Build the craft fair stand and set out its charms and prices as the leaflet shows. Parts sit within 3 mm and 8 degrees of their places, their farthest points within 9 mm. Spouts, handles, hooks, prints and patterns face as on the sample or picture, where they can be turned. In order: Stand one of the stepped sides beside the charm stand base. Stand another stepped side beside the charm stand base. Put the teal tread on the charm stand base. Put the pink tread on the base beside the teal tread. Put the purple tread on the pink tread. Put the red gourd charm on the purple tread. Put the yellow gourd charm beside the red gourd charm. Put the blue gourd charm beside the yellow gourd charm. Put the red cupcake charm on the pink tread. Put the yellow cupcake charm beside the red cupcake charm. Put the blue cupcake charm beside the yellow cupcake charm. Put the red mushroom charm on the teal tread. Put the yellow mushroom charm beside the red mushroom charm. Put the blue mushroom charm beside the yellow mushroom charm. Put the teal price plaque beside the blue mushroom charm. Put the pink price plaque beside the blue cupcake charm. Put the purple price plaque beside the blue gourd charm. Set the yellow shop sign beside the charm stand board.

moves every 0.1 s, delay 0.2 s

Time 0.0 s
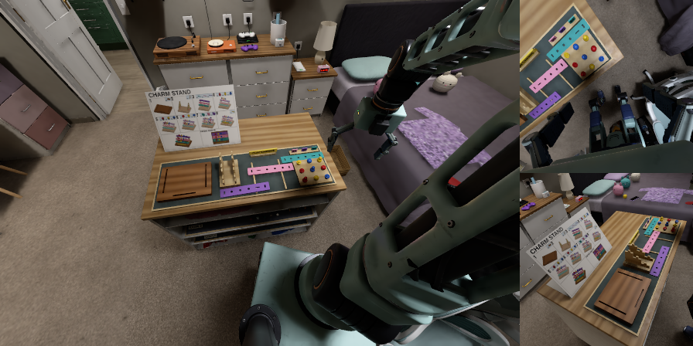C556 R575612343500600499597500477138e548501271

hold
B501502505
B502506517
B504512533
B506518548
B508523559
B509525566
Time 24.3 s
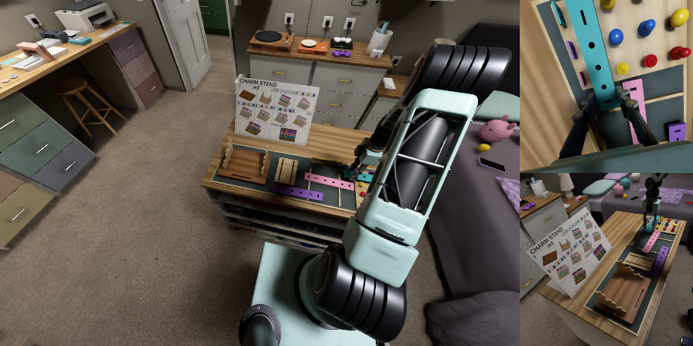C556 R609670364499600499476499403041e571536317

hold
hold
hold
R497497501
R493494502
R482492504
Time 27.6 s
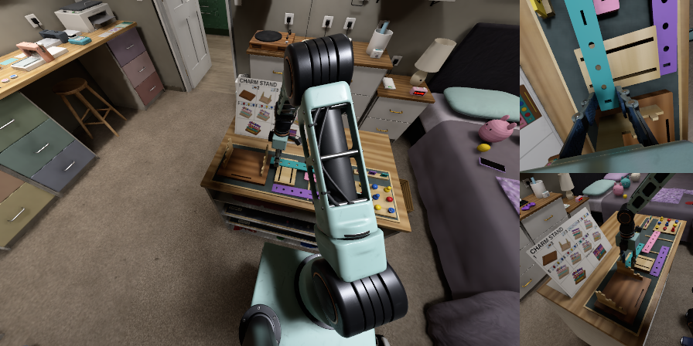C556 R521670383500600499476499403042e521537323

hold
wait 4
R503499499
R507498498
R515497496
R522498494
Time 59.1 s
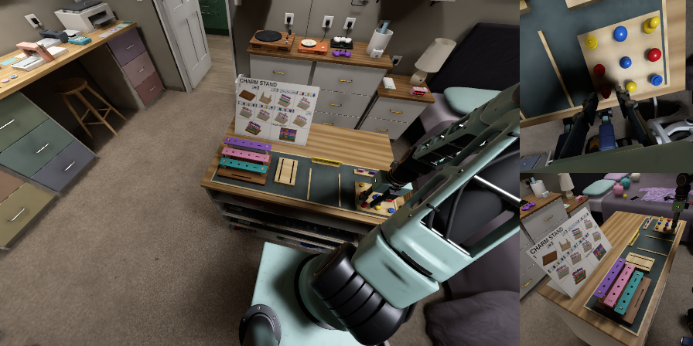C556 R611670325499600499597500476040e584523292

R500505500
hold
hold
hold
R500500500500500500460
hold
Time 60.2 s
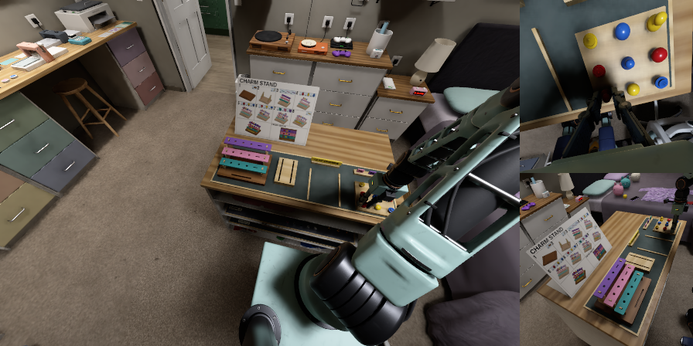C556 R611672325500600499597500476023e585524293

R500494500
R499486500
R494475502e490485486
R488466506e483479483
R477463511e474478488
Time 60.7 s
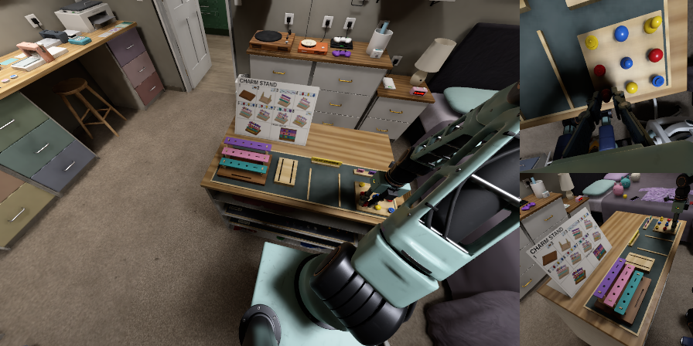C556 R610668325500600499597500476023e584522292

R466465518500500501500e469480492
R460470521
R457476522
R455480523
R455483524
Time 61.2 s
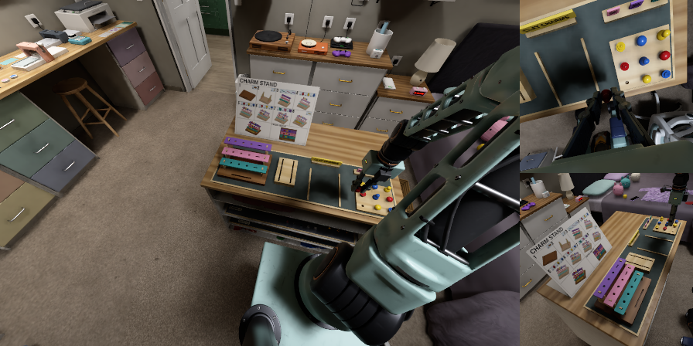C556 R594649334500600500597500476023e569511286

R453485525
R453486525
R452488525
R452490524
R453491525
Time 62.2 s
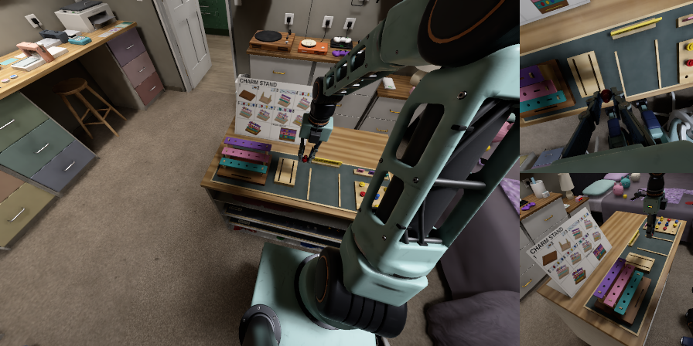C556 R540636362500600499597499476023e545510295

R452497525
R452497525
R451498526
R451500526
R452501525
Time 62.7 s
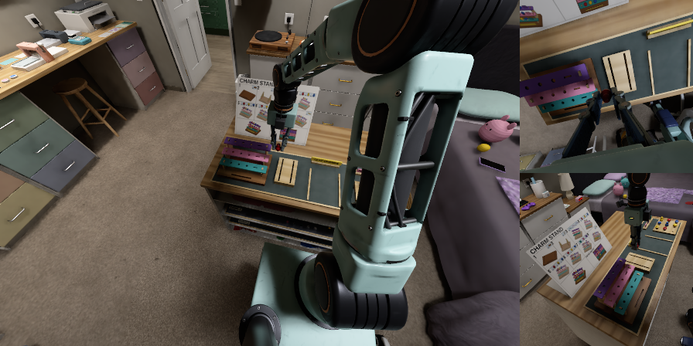C556 R513634376500600499597499476023e535517306

R452502524
R452503525
R452505525
R454508524
R457511523
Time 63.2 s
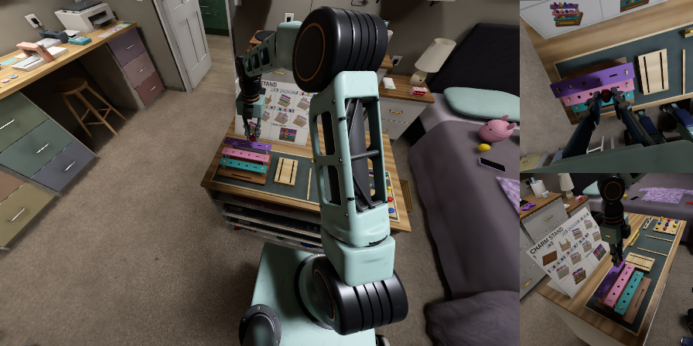C556 R486635390501600498597499476023e521531318

R465514519
R475516513
R486514507
R496510503
R500505500500500500500
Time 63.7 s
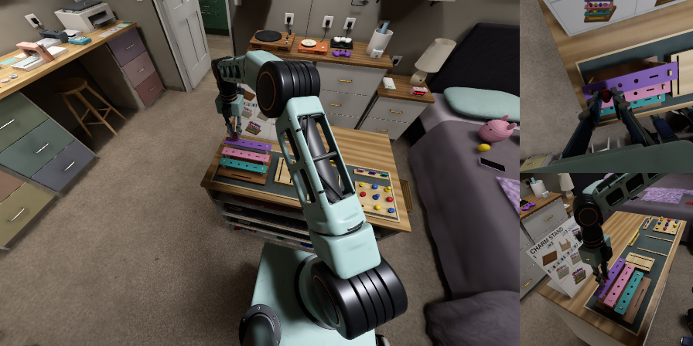C556 R470642399501600499597499476023e511545325

hold
R500500500
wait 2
R500502500
R500503500
R500504500
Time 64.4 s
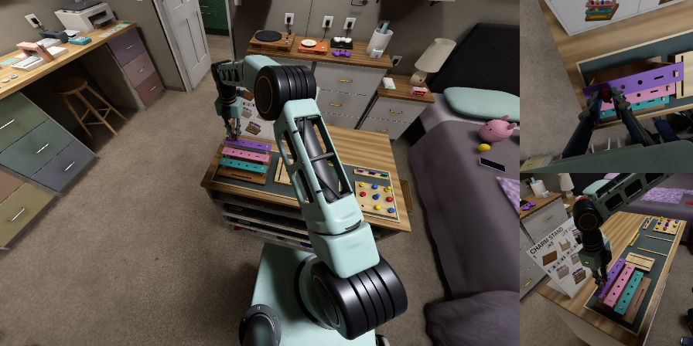C556 R470644399501600499597499476023e510548326

R500505500
R500508500
R500509500e503504503
R500506500
hold
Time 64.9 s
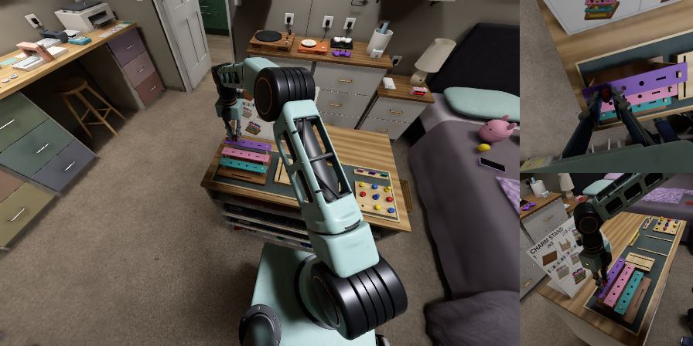C556 R470648399501600499597499476023e510549327

hold
R500501500500500500510
R500501500500500500505
hold
hold
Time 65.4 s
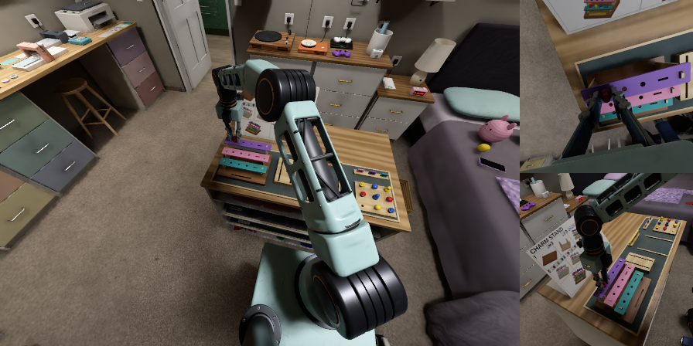C556 R470648399501600499597499476026e510550327

hold
hold
R500500500
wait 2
R500494500
R500486500
R500474500
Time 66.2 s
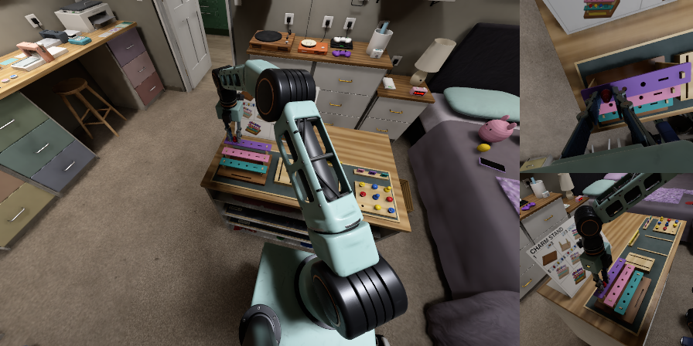C556 R470648399501600499597499476028e510550327

R502467499
R510466497
R520471494500500500512
R534477489
R545483485
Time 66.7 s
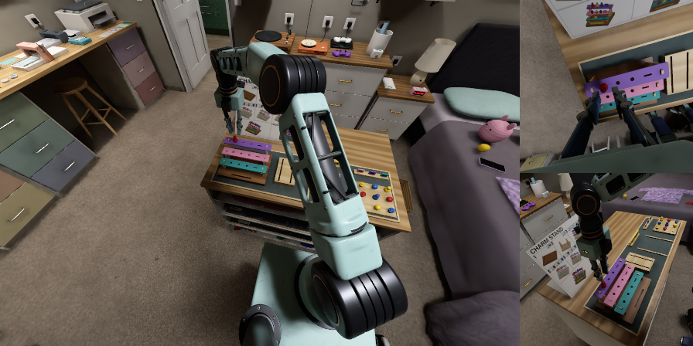C556 R473633398501600499597499476028e512543324

R552488484
R552491484
R553494484
R552497483
R552499484
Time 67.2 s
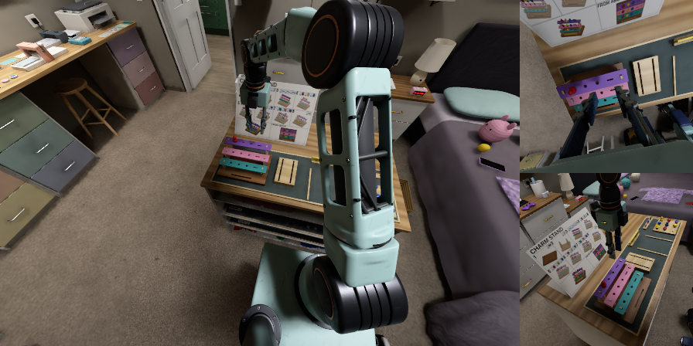C556 R498625390500600500597500476040e527525314

R554499484
R554500483
R553502483
R552503484
R552503484
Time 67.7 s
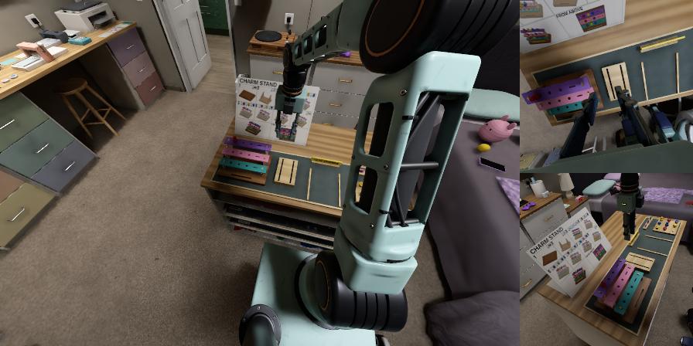C556 R530625380500600500597500476040e542514302

R553504484
R552505484
R552506484e521498491
R553507483
R552508484
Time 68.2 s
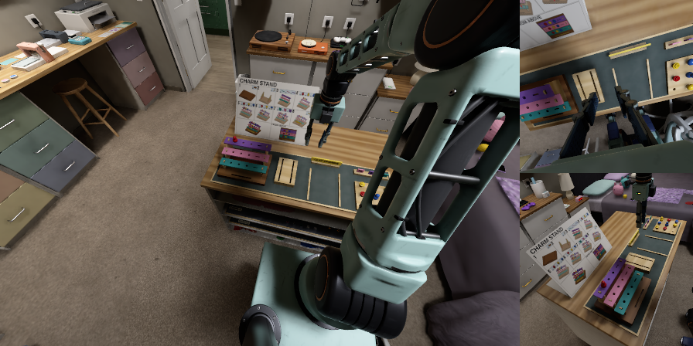C556 R560628370500600499597500476040e553512296

R552508484
R551509484
R553511484
R552512485
R552513484
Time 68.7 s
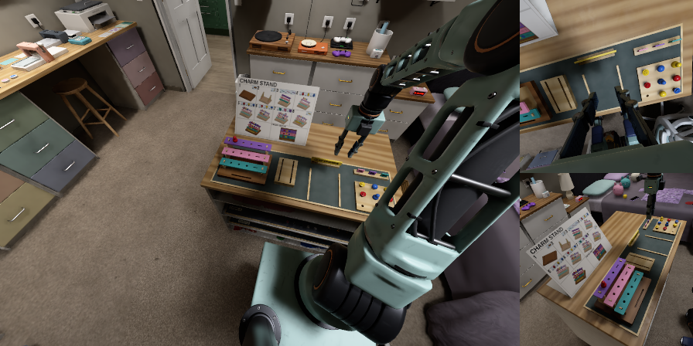C556 R585632362499600499597500476040e561512293

R551514483
R550515483
R550517485
R550520485
R548523485
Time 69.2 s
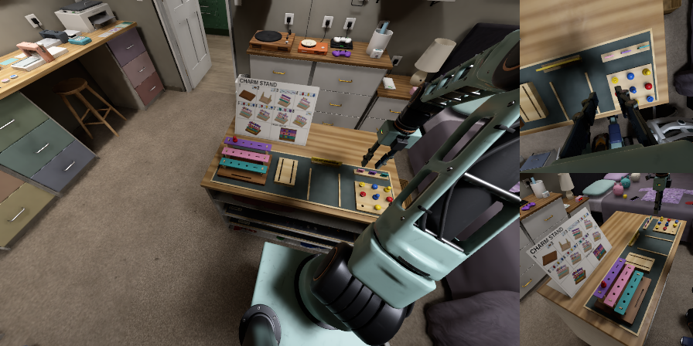C556 R614640353499600499597501476040e574517293

R547526485
R543531487
R536536489
R524538492
R512536497
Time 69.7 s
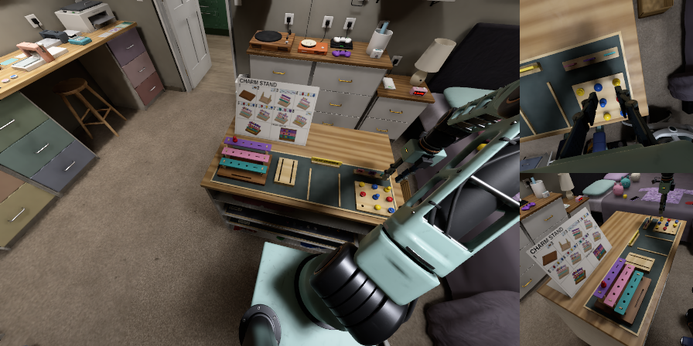C556 R639655345499600499597501476040e590529294

R504528499
R500521500
R499514500
R499510500
R500505500
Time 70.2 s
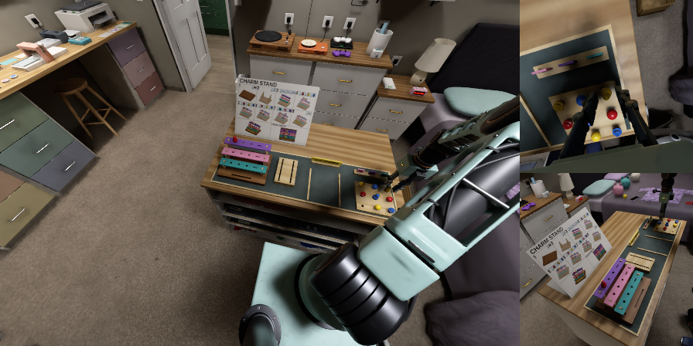C556 R644671344499600499597500476040e599541298

hold
hold
hold
R500500500500500500460
hold
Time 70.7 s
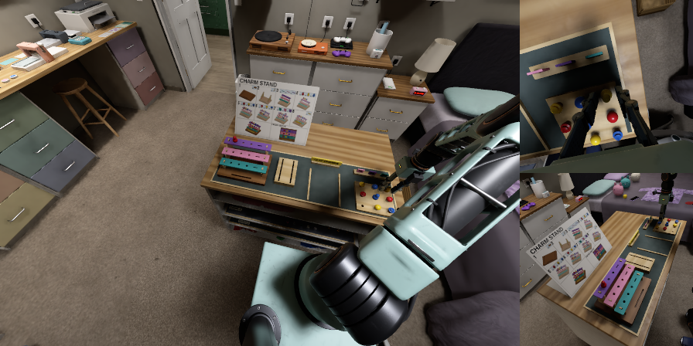C556 R644673344500600499597500476040e599542298

hold
hold
hold
hold
R500499500
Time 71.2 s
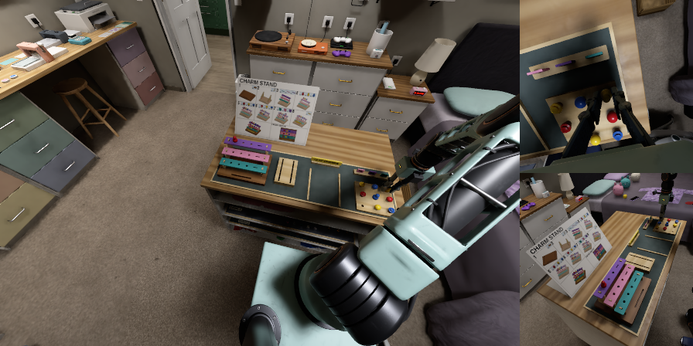C556 R644673344500600499597500476023e599542298

R500494500
R499487500
R494476502
R488467504
R476464508
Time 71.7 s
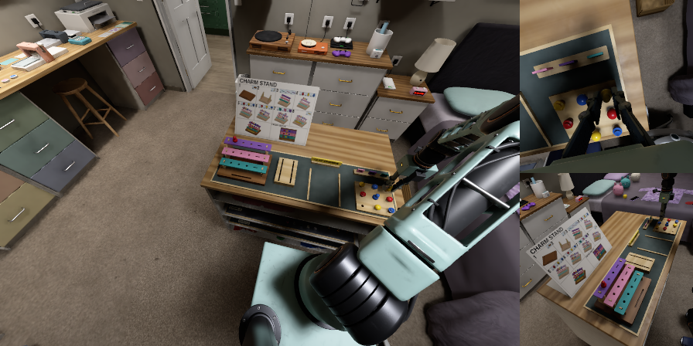C556 R643669343500600499597500476023e598540298

R465466511
R458471513
R455475514
R453479515e476482498
R452482516
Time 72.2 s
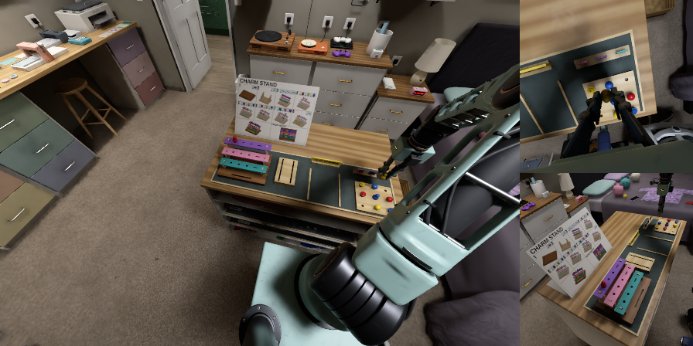C556 R626650349500600500597500476023e585526296

R452484516500500501500
R451486516
R450488516
R449489516
R450490516
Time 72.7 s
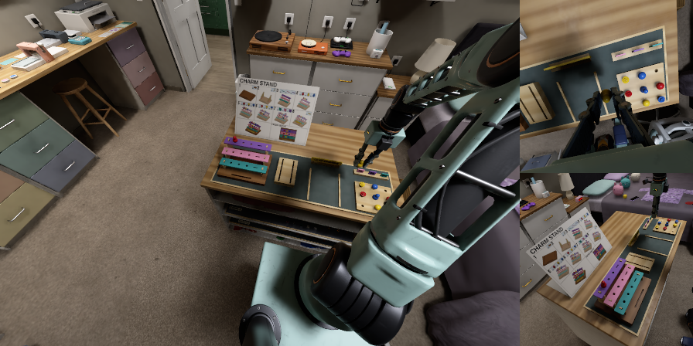C556 R597640359500600499597500476023e568516296

R450491516
R450491516
R449492516
R449493516
R449494516
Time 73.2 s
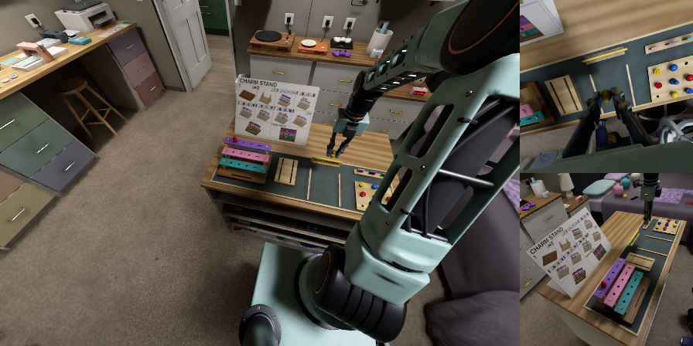C556 R572636367500600499597500476023e559514297

R448495517
R449496517
R449497516
R449497516
R449497516
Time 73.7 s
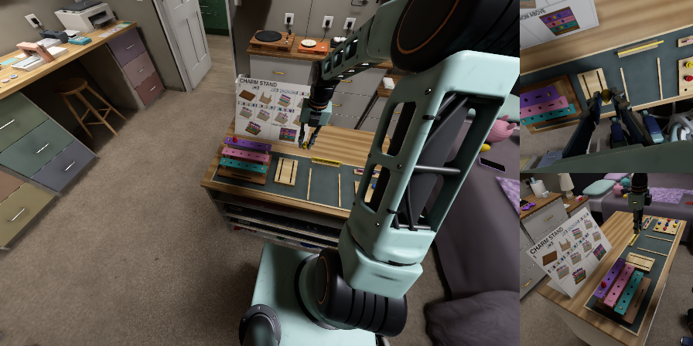C556 R541633377500600499597499476023e545515303

R450499516
R449500516
R449501516
R449501517
R449502517
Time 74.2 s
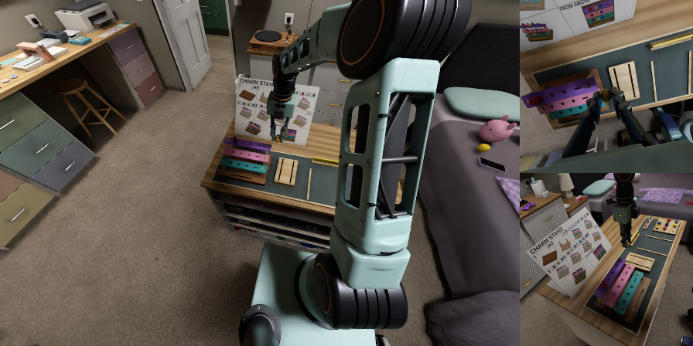C556 R513632386501600499597499476023e534521311

R450505516
R450508515
R457510514
R465513511
R478517507
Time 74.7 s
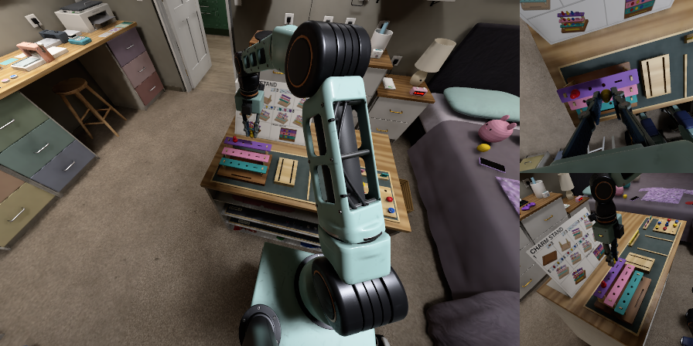C556 R486635394501600499597499476023e519534320

R489519504
R496515502
R499511500
R500506500
hold
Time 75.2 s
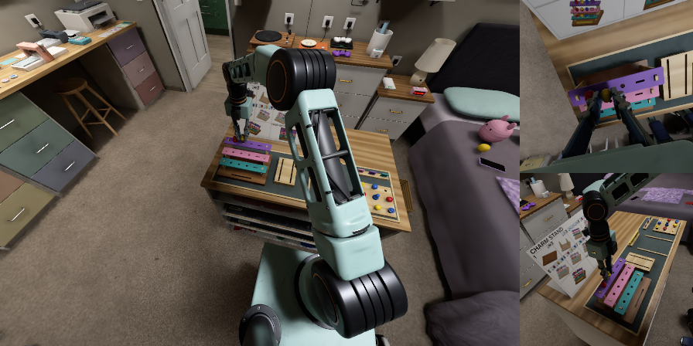C556 R479643396501600499597499476023e515540324

hold
hold
R500501500
R500503499
R500504499
R500505500
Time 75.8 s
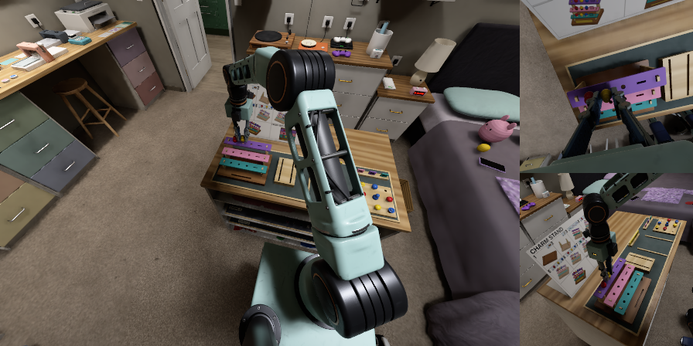C556 R479645397500600499597499476023e515541324

R500507501
R500509501
R500506500
hold
hold
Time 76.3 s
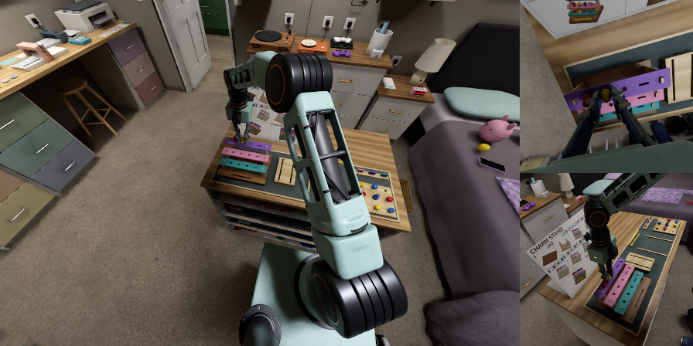C556 R479648397500600499597499476023e515542325

R500501499500500499510
R500501499500500500505e503500501
R500501500500500500500e504501502
hold
hold
